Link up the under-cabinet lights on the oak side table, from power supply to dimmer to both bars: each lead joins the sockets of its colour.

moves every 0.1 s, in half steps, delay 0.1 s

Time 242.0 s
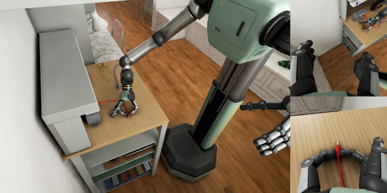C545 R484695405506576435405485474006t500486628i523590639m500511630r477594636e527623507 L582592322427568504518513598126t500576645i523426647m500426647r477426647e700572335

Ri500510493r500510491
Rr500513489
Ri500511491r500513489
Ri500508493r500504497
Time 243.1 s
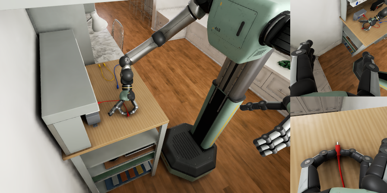C545 R484695405506576435404486474006t500486629i523603629m500511631r477604628e527623507 L582592322427568504518513598126t500576645i523426647m500426647r477426647e700572335

R501456507500504500500
R496432510499510501500
R494418520499516501500
R488410531499522501500
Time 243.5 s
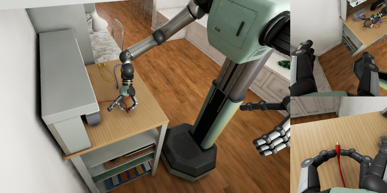C545 R484684407503576435403485479006t500486629i523603628m500510631r477603628e527623511 L581592321427568504518513598126t500576645i523426647m500426647r477426647e700572335

R481406544499528501500
R475418555500530503500
R470428563499532504500
R465442570500534503500
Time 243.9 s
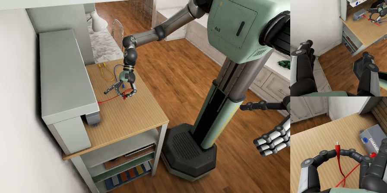C545 R478665417487576436401483500006t500486629i523603628m500510631r477603628e528621522 L582592322427568504518513598126t500576645i523426647m500426647r477426647e700572335

R460452576500536503500
R457464582500538503500
R457478582500538503500e515482552
R452488580500538503500
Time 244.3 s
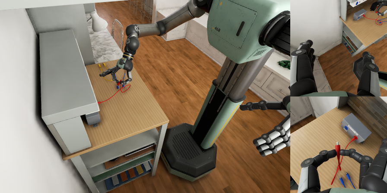C545 R469656433468575442406481528006t500486629i523603628m500510631r477603628e531617535 L581592322427568504518513598126t500576645i523426647m500426647r477426647e700572335

R451498581501538504500
R450508580501538504500
R450514577501538504500
R448524576503538503500
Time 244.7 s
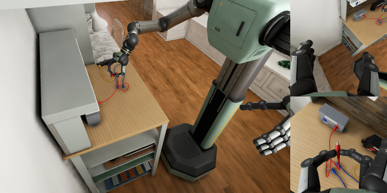C545 R457657451451575455418478553006t500486629i523603628m500510631r477603628e535615544 L581592322427568504518513598126t500576645i523426647m500426647r477426647e700572335

R447532574503538503500
R444538569503536503500
R443542564503534503500e503504497
R441550563503532503500
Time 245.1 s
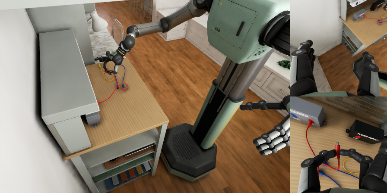C545 R444664466440574472436476573006t500486629i523603628m500510631r477603628e538616546 L581592322427568504518513598126t500576645i523426647m500426647r477426647e700572335

R439556560503532503500
R436562549501528501500
R436564537501524501500
R440560522501516501500
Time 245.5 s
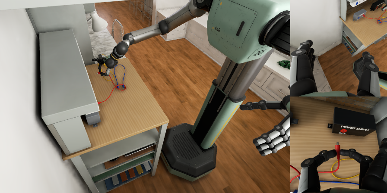C545 R430677479434574487454474585006t500486629i523603628m500510631r477603628e537618541 L581592322427568504518513598126t500576645i523426647m500426647r477426647e700572335

R450552509501506501500
R463536500501502501500
R477522494
R490512496
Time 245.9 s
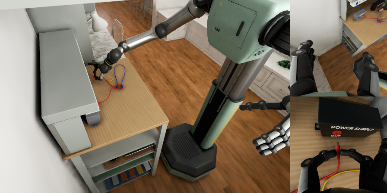C545 R420688480434574491459473587006t500486629i523603628m500510631r477603628e532620531 L581592322427568504518513598126t500576645i523426647m500426647r477426647e700572335

R497504500
Re494494500
hold
hold
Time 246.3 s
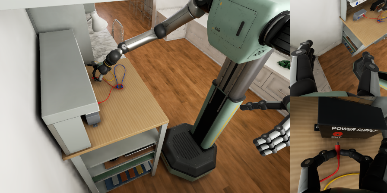C545 R419689480433574492459473587006t500486629i523603628m500510631r477603628e531620529 L582592322427568504518513598126t500576645i523426647m500426647r477426647e700572335

hold
R500496500
R496494499
R493494499500502500500
R492494497501502499500
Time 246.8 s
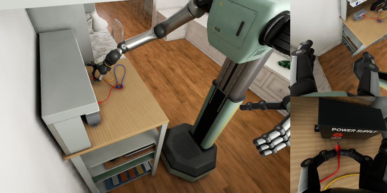C545 R418689480433574492459473587006t500486629i523603628m500510631r477603628e530620529 L581592322427568504518513598126t500576645i523426647m500426647r477426647e700572335

R494494497
R494494497
R493496499500502500500
R493498499
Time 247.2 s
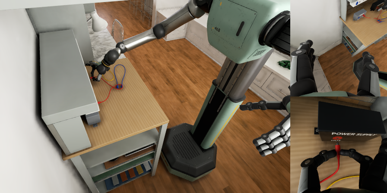C545 R416688479434575493460473587006t500486629i523603628m500510631r477603628e529619527 L581592322427568504518513598126t500576645i523426647m500426647r477426647e700572335

R493498499
R493498499
R493498496
R494498497
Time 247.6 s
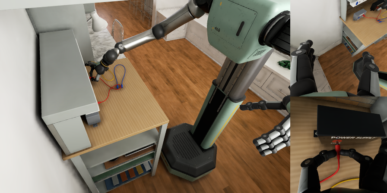C545 R414688478434574493460473588006t500486629i523603628m500510631r477603628e528619525 L581592322427568504518513598126t500576645i523426647m500426647r477426647e700572335

R494498497
R492498497
R490498496
R492496497
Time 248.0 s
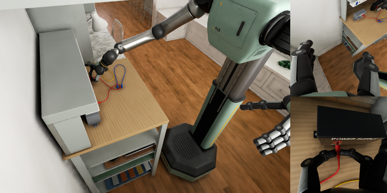C545 R413688478434575493460473588006t500486629i523603628m500510631r477603628e527619523 L582592322427568504518513598126t500576645i523426647m500426647r477426647e700572335

R494496497
hold
hold
hold
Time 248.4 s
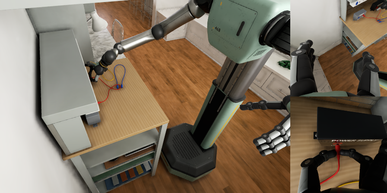C545 R413688478434575494460472588006t500486629i523603628m500510631r477603628e526619522 L582592322427568504518513598126t500576645i523426647m500426647r477426647e700572335

R497496500t500514490m500477483
R500496500t500505497m500491495
R503498503t500499500m500499500
R506498503m500501500
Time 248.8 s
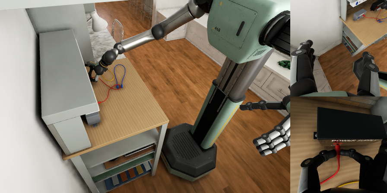C545 R413688477434575493460473588006t500486629i523603628m500510631r477603628e526619523 L581592322427568504518513598126t500576645i523426647m500426647r477426647e700572335

R511500506t500499500
R517500509500502500500t500498500m500502500
R518502510500506500500t500496500m500504500
R517506509500508500500t500494500m500507500
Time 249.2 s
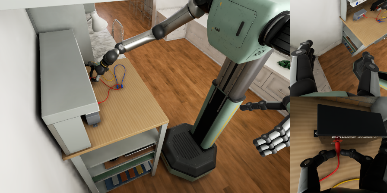C545 R415688478434575494461473588009t500484629i523603628m500512631r477603628e528620525 L581592322427568504518513598126t500576645i523426647m500426647r477426647e700572335

R511504506t500496500
R508504503499502499500t500498500m500503500r500499501
R504502501i500499501
hold
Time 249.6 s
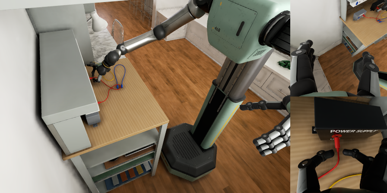C545 R417690479434575496464473589019t500480629i523603628m500517631r477603629e530621526 L581592322427568504518513598126t500576645i523426647m500426647r477426647e700572335

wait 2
Rt500504500m500496499
R500500500t500506500m500494499
hold
Rt500504500m500495500
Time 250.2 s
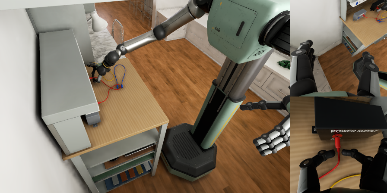C545 R417690479434575496464473589012t500484629i523602629m500514630r477603629e530621525 L581592322427568504518513598126t500576645i523426647m500426647r477426647e700572335

R501498501t500503500m500495500
Rt500503500m500495500
R500498500t500504500m500495500
R497498500t500504500m500500499
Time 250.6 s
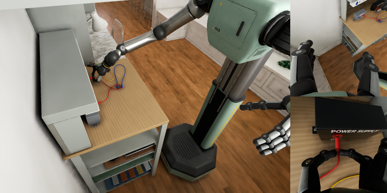C545 R417690479434575496464473589004t500487629i523602629m500509631r477603629e530621525 L581592322427568504518513598126t500576645i523426647m500426647r477426647e700572335

R496498499t500500499m500499499
R493496499t500507495i500497502m500487492r500498501
R492496497t500513490i500494505m500477484r500495504
R489494497t500518487i500494505m500472477r500494505
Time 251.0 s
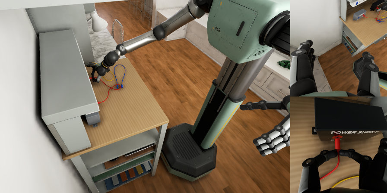C545 R416690479434575496464473589001t500489628i523600631m500508630r477601631e529621524 L582592322427568504518513598126t500576645i523426647m500426647r477426647e700572335

R487494496i500494505r500494505
R486492494i500494505m500473478r500494505
R486492491i500493505m500473479r500493505
R487490493i500493504r500493504
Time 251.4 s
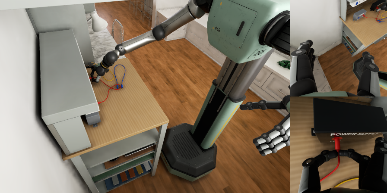C545 R415690479434575496464473589000t500490627i523594637m500507629r477594636e528620523 L581592322427568504518513598126t500576645i523426647m500426647r477426647e700572335

Ri500494504r500493504
Ri500493504r500493504
Ri500493504r500493504
Ri500495502r500493504
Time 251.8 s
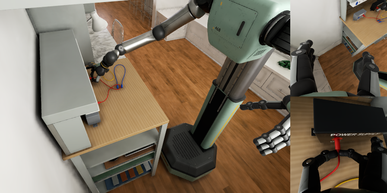C545 R415690479435576497464473589000t500490627i523585642m500507629r477586641e528620522 L582592322427568504518513598126t500576645i523426647m500426647r477426647e700572334

Ri500496502r500494503
R489490491i500497501
R489488491i500496502r500497501
R487486490
hold
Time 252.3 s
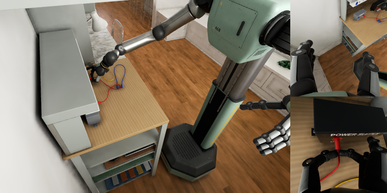C545 R415690479435576497464473589000t500490627i523578645m500507629r477578645e528620522 L582592322427568504518513598126t500576645i523426647m500426647r477426647e700572334

hold
R489484489
R487482487
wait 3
R490484490
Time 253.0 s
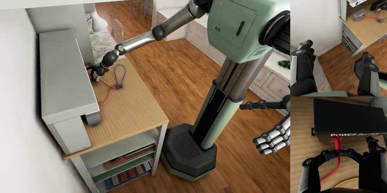C545 R415690479435576497464473589000t500490627i523577645m500507629r477578645e528620522 L581592322427568504518513598126t500576645i523426647m500426647r477426647e700572334

R494486494
R497490497
R500492500e499496507
R503494500
R504494501
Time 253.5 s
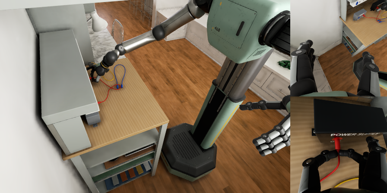C545 R415690479434575496464473589000t500490628i523577645m500507629r477578645e528620523 L581592322427568504518513598126t500576645i523426647m500426647r477426647e700572335

hold
hold
Rt500515489i500503499m500475480r500502499
Rt500505496i500512493m500489491r500512494
R501496501t500493501i500519488m500507499r500518490
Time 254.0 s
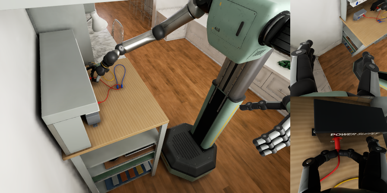C545 R415690479434575496464473589000t500490628i523578645m500507630r477578645e528620524 L581592322427568504518513598126t500576645i523426647m500426647r477426647e700572335

R501496501t500489501i500517489m500513501r500517490
Rt500488501i500515489m500515501r500513491
Ri500508494m500510502r500508493
Rt500496500i500505496m500504500r500505495
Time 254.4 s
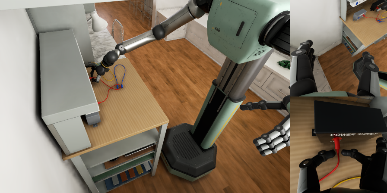C545 R415689479434575496464473589017t500481629i523597633m500517630r477597634e528620524 L582592322427568504518513598126t500576645i523426647m500426647r477426647e700572335

Rt500499500r500504496
Rt500501500m500499500r500502498
hold
hold
R501498501r500502498
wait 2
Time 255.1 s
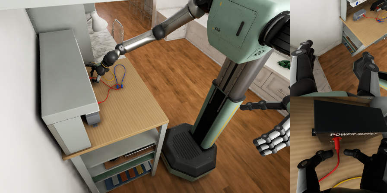C545 R415690479434575496464473589023t500478629i523602629m500520631r477596635e528620524 L581592322427568504518513598126t500576645i523426647m500426647r477426647e700572335

R508488503
R520472503
R534456506499496501500
R548446509499486501500
R555444511497472500500e526482570
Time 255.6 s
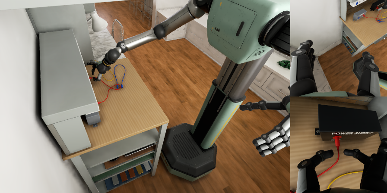C545 R419684479434575495463473589023t500478629i523602629m500520631r477596635e531620529 L581592322427568504518513598126t500576645i523426647m500426647r477426647e700572335

R559448506496462499500e522472571
R557460492497456497500
R553472474497452497500
R544484457496452496500
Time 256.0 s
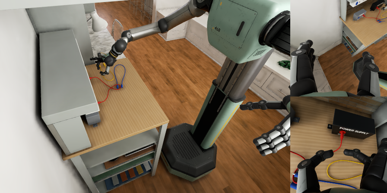C545 R432673479438575477441475577023t500478629i523602629m500520631r477595635e537616544 L582592322427568504518513598126t500576645i523426647m500426647r477426647e700572335

R539492448496452496500
R532498447496452496500
R527500445496452496500
R526504444496452496500
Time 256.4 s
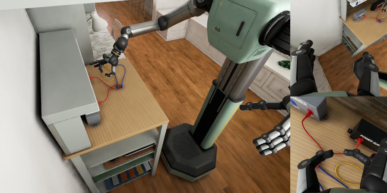C545 R440672468452575455417479552023t500478629i523602629m500520631r477595635e535613546 L581592322427568504518513598126t500576645i523426647m500426647r477426647e700572335

R525508439499452496500
R523510435499452496500
R522514431499454496500
R521526427500460494500
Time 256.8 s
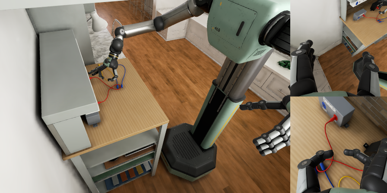C545 R446673454474576440403482519023t500478629i523602629m500520631r477595635e527612537 L581592322427568504518513598126t500576645i523426647m500426647r477426647e700572335

R519540425501470496500
R516550442500482497500
R510556470500492500500
R504550496
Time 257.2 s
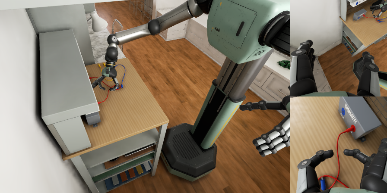C545 R450682439492576435401486496023t500478629i523602629m500520631r477595635e519611521 L581592321427568504518513598126t500576645i523426647m500426647r477426647e700572335

R501538504
R501528504
R501520501
R501512501
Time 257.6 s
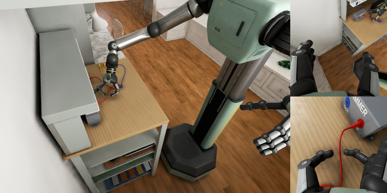C545 R451691438492576435401485495023t500478629i523602629m500520631r477595635e519613516 L582592322427568504518513598126t500576645i523426647m500426647r477426647e700572335

R501504501
R501500501
hold
hold
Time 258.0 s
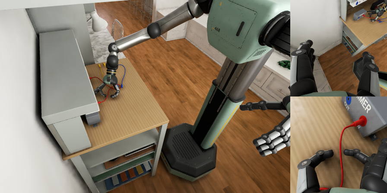C545 R451693438492576436401485495023t500478629i523602629m500520631r477595635e519614515 L581592322427568504518513598126t500576645i523426647m500426647r477426647e700572335

hold
R500500503t500501500m500498500r500507494
R499502501t500505500m500495500
R500502500
R501502501m500495500
R501502501t500503500m500495500
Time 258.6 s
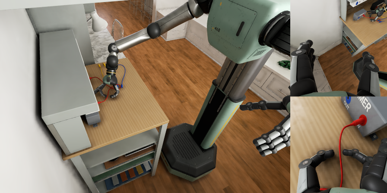C545 R450694438492576436401485495017t500481629i523602629m500516631r477600632e519613515 L581592322427568504518513598126t500576645i523426647m500426647r477426647e700572335

Rt500503500m500495500
R500500503t500503500m500495500
R500500503t500504500m500495500
Rt500504500m500495500
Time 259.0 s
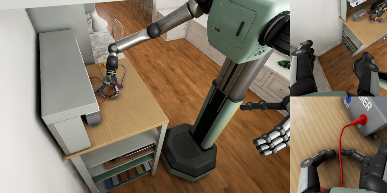C545 R450694438492576436401485495008t500485629i523602629m500511631r477600631e519613514 L581592322427568504518513598126t500576645i523426647m500426647r477426647e700572335

Rt500504500m500495500
R503490503t500504500m500496500
R503482506t500505500
R501474510t500505500
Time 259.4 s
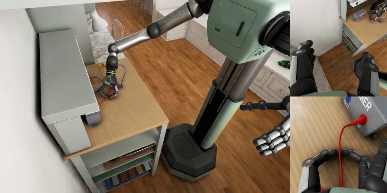C545 R450694438492576436401485495000t500488629i523602629m500505631r477600631e519613514 L581592322427568504518513598126t500576645i523426647m500426647r477426647e700572335

R503468514t500505499m500497499
R504466521t500505499m500495499
R503466528t500505499
R504470535t500506499
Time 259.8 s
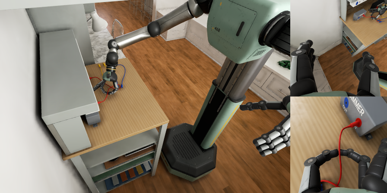C545 R450688441491576436401485495000t500492630i523602629m500506632r477600631e520612519 L581592322427568504518513598126t500576645i523426647m500426647r477426647e700572335

R504478538
R502484537t500508494i500498502m500486490r500501499e501486527
R504490533t500515487i500494505m500475479r500498502
R503494523t500519482m500468469r500495504
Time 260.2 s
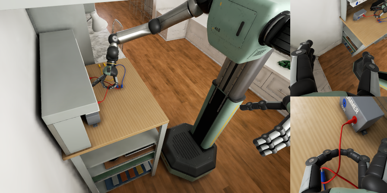C545 R450683448491576436401485495000t500494631i523602629m500506633r477600631e521610526 L581592322427568504518513598126t500576645i523426647m500426647r477426647e700572335

R503498517t500519484i500494505m500468471r500493506
Ri500494505m500469472r500493505
R503498506i500494505r500493505
Ri500493505r500494504
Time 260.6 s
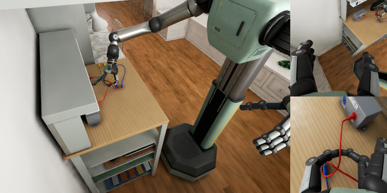C545 R451683451492576436401485495000t500495629i523596635m500505632r477594637e521610529 L581592322427568504518513598126t500576645i523426647m500426647r477426647e700572335

Ri500496503r500494504
hold
Ri500498501r500497502
Ri500499501r500498501
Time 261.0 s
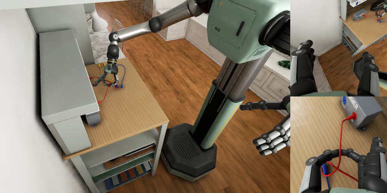C545 R451683452492576436401485495000t500495629i523589640m500505632r477586642e521610529 L581592322427568504518513598126t500576645i523426647m500426647r477426647e700572335

R507492504
R511486506i500498501
R515480510i500499501r500498501
R518474510
R521470507i500499501r500498501
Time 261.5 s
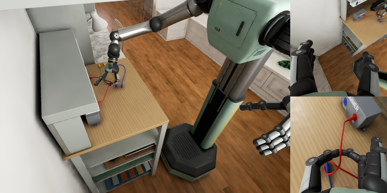C545 R452680452492576436401485495000t500495629i523587641m500505632r477584642e523610532 L581592322427568504518513598126t500576645i523426647m500426647r477426647e700572335

R520466506i500500499r500498501
R517468503i500501499
R516472502
R511480500r500499500
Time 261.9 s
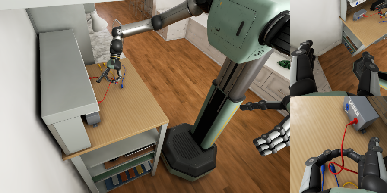C545 R456674453492576436401485495000t500495629i523585642m500505632r477582644e525609537 L581592322427568504518513598126t500576645i523426647m500426647r477426647e700572335

R507488499
R503492500r500498500
R501494501r500497501
Rr500497501
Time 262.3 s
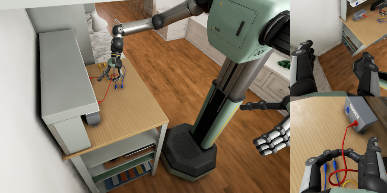C545 R457671453492576436401485495000t500495629i523584643m500505632r477581644e525608538 L581592322427568504518513598126t500576645i523426647m500426647r477426647e700572335

Rr500498501
hold
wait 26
R506498494500504500500
R511498486499508501500
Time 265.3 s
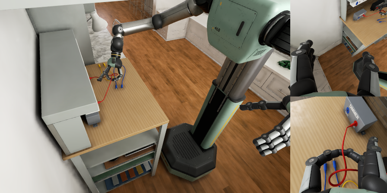C545 R457671452491576436401485496000t500495629i523584643m500505632r477578645e525608538 L581592322427568504518513598126t500576645i523426647m500426647r477426647e700572335

R513500479499514501500
R514502475500522500500
R514504472500528500500
R513506473499530501500
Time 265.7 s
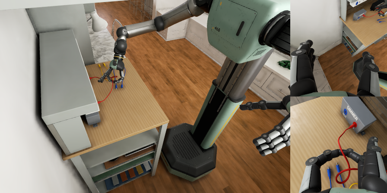C545 R460672447483576437401485509000t500495629i523584643m500505632r477578645e529612539 L581592322427568504518513598126t500576645i523426647m500426647r477426647e700572335

R512506475500530503500
R510508476500532503500
R509510475499532501500
R507512476499530501500
